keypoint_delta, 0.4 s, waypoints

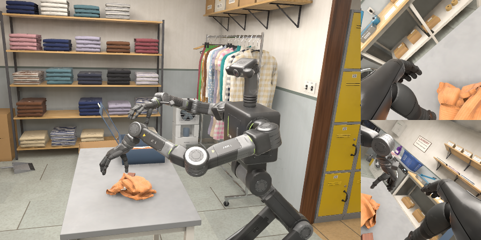R -202 432 1555, -34 82 -46, -49 -57 -66, 96, tips 15 -12 123, 21 106 124, 4 106 125, -13 107 122, -28 104 102. L -275 588 1273, 0 100 0, 99 0 14, 83, tips 14 2 124, 21 -96 125, 4 -96 125, -12 -96 122, -28 -96 107. Base. Camera 713, 1 26 97, 100 -4 0

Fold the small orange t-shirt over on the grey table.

R500500500t500500500r500500500 L495503504495500500504499501t500500500i500500500m500500500r500500500l500499500 B500500500
